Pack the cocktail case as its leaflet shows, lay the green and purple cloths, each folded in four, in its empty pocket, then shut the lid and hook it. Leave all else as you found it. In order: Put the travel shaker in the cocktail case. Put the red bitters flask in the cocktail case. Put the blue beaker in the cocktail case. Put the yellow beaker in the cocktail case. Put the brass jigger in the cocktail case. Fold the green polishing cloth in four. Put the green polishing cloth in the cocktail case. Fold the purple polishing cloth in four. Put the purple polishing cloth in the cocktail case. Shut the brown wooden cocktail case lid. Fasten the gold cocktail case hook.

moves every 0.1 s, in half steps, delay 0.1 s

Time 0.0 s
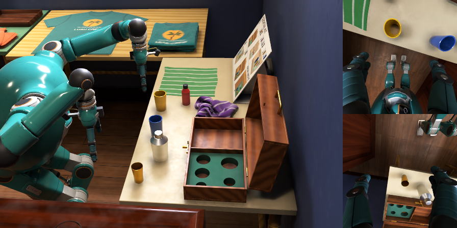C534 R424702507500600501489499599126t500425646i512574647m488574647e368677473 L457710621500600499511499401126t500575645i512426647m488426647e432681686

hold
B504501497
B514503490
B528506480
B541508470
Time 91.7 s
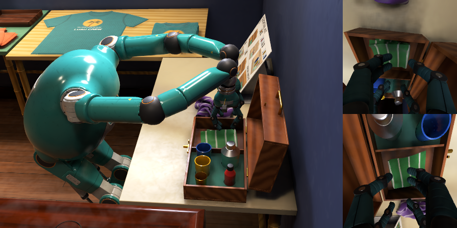C534 R537724553500600496402500519034t500474645i512525647m488525647e473680519 L541724577496598478600502491038t500528645i512474646m488473646e494679645

R456480545504520498500 L473482584494468515500
R460488547503524500500 L478490580495468518500
R465498551503524500500 L487500574493470520500
R468506553502524501500 L495508570495472521500
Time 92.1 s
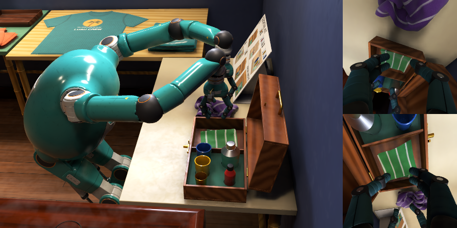C534 R528719563501600499406501533039t500471645i512528647m488528647e471677517 L536719594493596473599511513044t500531646i512470646m488470646e498675671

R470510554502526501500 L499514568497472522500
R471510553502526501500 L498514567495472521500
R471510553502526501500 L498514567494472523500
R471510555500526500500 L498514567494472523500
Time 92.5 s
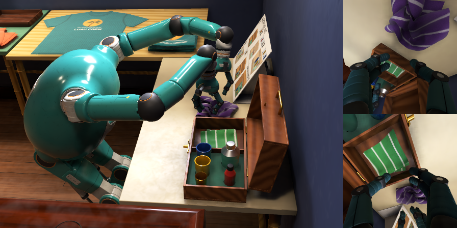C534 R522720573500600500413501548040t500471645i512528647m488528647e472677520 L536721606486594468592524531044t500531646i512470646m488470646e498678686

R471514555500526500500 L498516567497474522500
R470516554500528500500e508492523 L496520565497474522500
R470524557502530501500 L494526561498474523500
R471532560502530501500 L490532559500476524500
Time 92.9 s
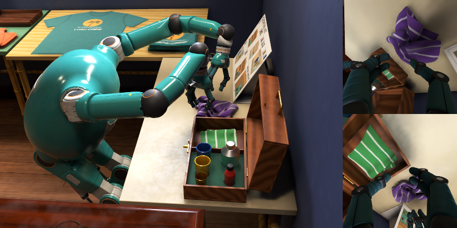C534 R516723585500600499424501564040t500471645i512528647m488528647e475676524 L535724621478590461579540547044t500531646i512470646m488470646e496681699

R471540560502530501500 L488538555502478526500
R471540555500530500500 L488540552502480526500
R477534547500526500500 L489534544500484522500
R484522533500518500500 L493522531501488516500
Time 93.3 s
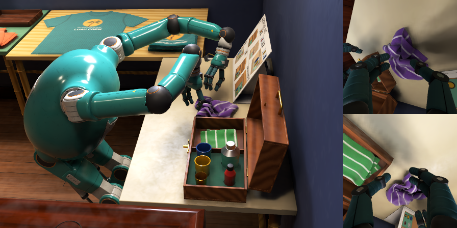C534 R509731599500600499442500582040t500471645i512528647m488528647e478678531 L533732634468584456558554561044t500531646i512470646m488470646e493686707

R490512518500510500500 L496512517501492508500
hold
R500502500
hold
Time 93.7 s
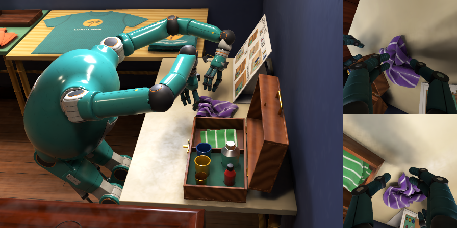C534 R507734604500600499450501587040t500471645i512528647m488528647e479679534 L531735639465582455550557565044t500531646i512470646m488470646e492688710

Lt500501500i500499500m500499500
L500504497501500498500t500503500i500497500m500497500
L497510493505500496500
Re500500500 L495518489510500492500e502488494
L491526484514502490500
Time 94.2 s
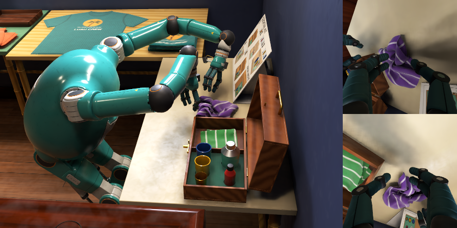C534 R507734604500600499450501586040t500471645i512528647m488528647e479679534 L531736638466583456551556566048t500533646i512468646m488468646e492688710

L490530483514500490500
L491534484510500492500
L493530485
L490524486
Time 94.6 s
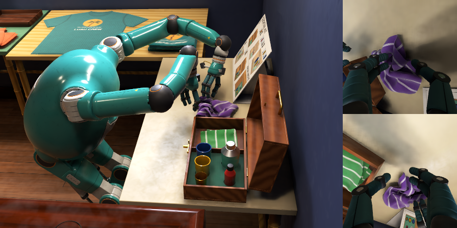C534 R507734603500600499450500586040t500471645i512528647m488528647e479679534 L530742635471588463554547570049t500533646i512468646m488467646e493686708

L490516486
L488510486
L489504488
L492502490
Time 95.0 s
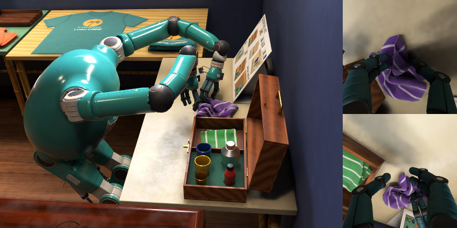C534 R507734604500600499450500586040t500471645i512528647m488528647e479679534 L527747632472589464555546570049t500534646i512468646m488467646e493688708

hold
hold
Lt500499500
Lt500495500i500505500m500505500
hold
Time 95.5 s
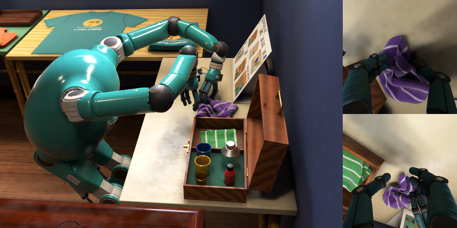C534 R507734604500600499450501586040t500471645i512528647m488528647e479679534 L526747631472589464555546570049t500533646i512468646m488467646e493688708

Lt500495500
Lt500495500i500504500m500504500
Lt500495500i500504500m500504500
Lt500495500i500504500m500504500
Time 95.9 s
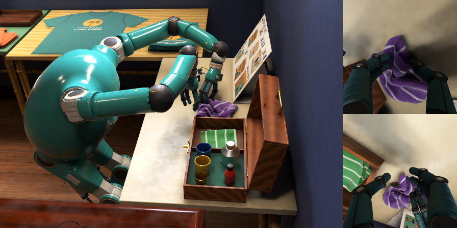C534 R507734604500600499450501586040t500471645i512528647m488528647e479679534 L526747631472589464555546570039t500528646i512472646m488472646e493688708

Lt500495500i500504500m500504500
Lt500495500i500504500m500504500
Lt500495500i500504500m500504500
Lt500495500i500504500m500504500
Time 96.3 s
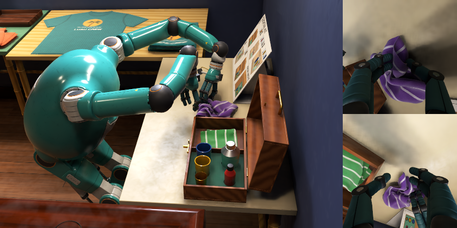C534 R507734604500600499450501586040t500471645i512528647m488528647e479679534 L526747631472589464555546570027t500521646i512478646m488477646e493688708

Lt500495500i500504501m500504501
Lt500495500i500504501m500504501
Lt500495500i500505500m500505500
Lt500495500i500506500m500506500
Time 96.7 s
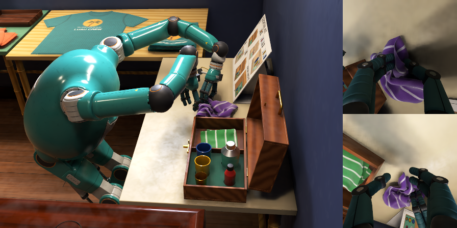C534 R507734604500600499450501586040t500471645i512528647m488528647e479679534 L526747631472589464555546570016t500515646i512482647m488482647e493688708

Lt500495500i500506500m500506500
Lt500495500i500506500m500506500
Lt500494500i500506500m500506500
Lt500494500i500506500m500506500
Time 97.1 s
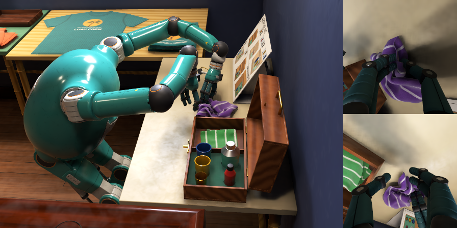C534 R507734604500600499450501586040t500471645i512528647m488528647e479679534 L526747631472589464555546570005t500510646i512488647m488487647e493688708

Lt500494499i500506499m500507499
Lt500498499i500507499m500508499
Li500508499m500507499
Lt500496498i500504498m500505498
Lt500484493i500510495m500512494
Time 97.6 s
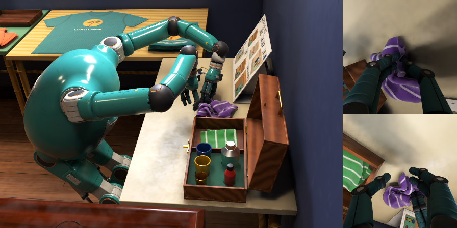C534 R507734604500600499450501586040t500471645i512528647m488528647e479679534 L526747631472589464555546570000t500508647i512492648m488491649e493688708

Lt500475487i500517491m500519490
Lt500470482i500522488m500523487
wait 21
L499492502502502497500
L498482506505506493500
L495470514505510489500
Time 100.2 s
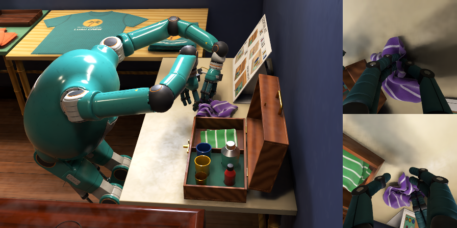C534 R507734604500600499450500586040t500471645i512528647m488528647e479679534 L526746631472589465556545570000t500508647i512493648m488493648e493687708

L491462520506514487500
L487460525506520485500
L485464529506524485500
L481470531503528485500
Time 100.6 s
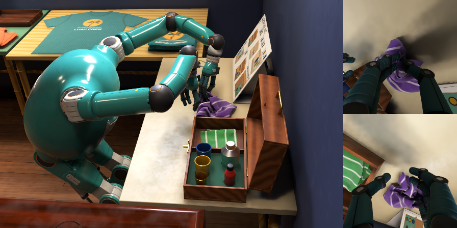C534 R507734604500600499450500586040t500471645i512528647m488528647e479679534 L525740634477593470565537567000t500508647i512493648m488493648e491682711

L480474532503530485500
L479474534503530485500
L479474534503530485500
L480474532503530485500
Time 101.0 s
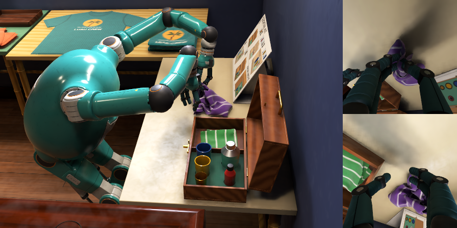C534 R507734604500600499450500586040t500471645i512528647m488528647e479679534 L521733642484596477583526550000t500507647i512494647m488493648e486679716

L480476532503530485500t500472483
L478476531503528485500
L481478531503526485500
L487484522502520490500
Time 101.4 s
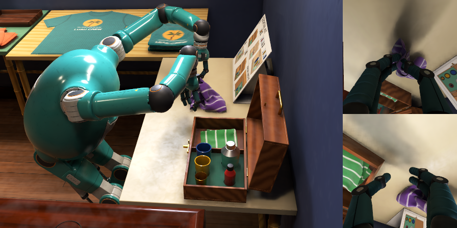C534 R507734604500600499450500586040t500471645i512528647m488528647e479679534 L517728649491598482594514531000t500507646i512494647m488492648e481677723

L491490513502514494500
L495494507
hold
L500500500500500500500
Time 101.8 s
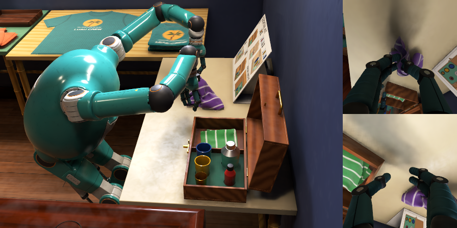C534 R507734603500600499450500586040t500471645i512528647m488528647e479679534 L515725653495599484597509521000t500506646i512494647m488492648e478676726

hold
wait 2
R501502506506504502500t500504500i500496500m500495500
R502504511512508504500t500504499i500497499m500497499
R503506517518512505500t500511497i500491498m500491498
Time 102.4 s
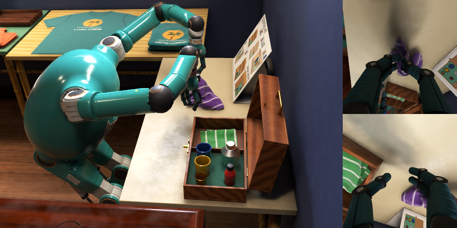C534 R507734604499600502451498587036t500473645i512526646m488526647e479680534 L515725653495599484597509521000t500506646i512494647m488492648e478676726

R502508521524514507500t500502500i500499500m500498500
R503510524530518509500t500508498i500494499m500493498
R503510527532518510500t500497502i500502501m500501501
R505510528531518507500i500501501m500502501
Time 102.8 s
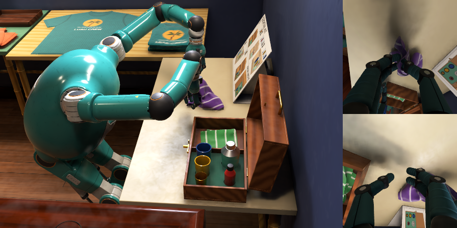C534 R507736610495598521463478590023t500481644i512521645m488520645e479684530 L515725653495599484597509521000t500506646i512494647m488492648e478676726

R504512529531518507500
R502512528532518510500
R503512527532518510500
R503514527530518509500
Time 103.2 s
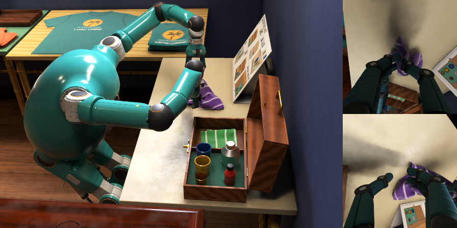C534 R508738616493590544477456587029t500476646i512523647m488523647e478692525 L515725653495599484597509521000t500506646i512494647m488492648e478676726

R502514528530520509500
R502512526530518509500
R503512524529516508500
R501508520523514506500
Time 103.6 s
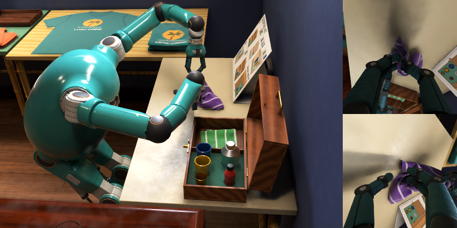C534 R509741623495577563492437577029t500476646i512523647m488523647e476701520 L515725653495599484597509521000t500506646i512494647m488492648e478676726

R500506514517510504500
hold
R500502503
hold
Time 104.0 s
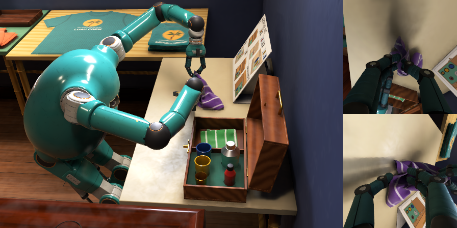C534 R509742625498571571498429571029t500476646i512523647m488523647e474706518 L515725653495599484597509521000t500506646i512494647m488492648e478676726

hold
R500506503
R500514507
R499522512
R499526516
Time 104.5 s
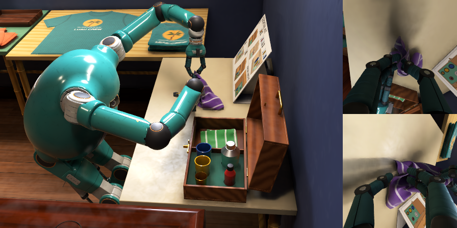C534 R509743626498571571498429571029t500476646i512523647m488523647e475707519 L515725653495599484597509521000t500506646i512494647m488492648e478676726

R500524522
R500516524
R500508524
R498504523
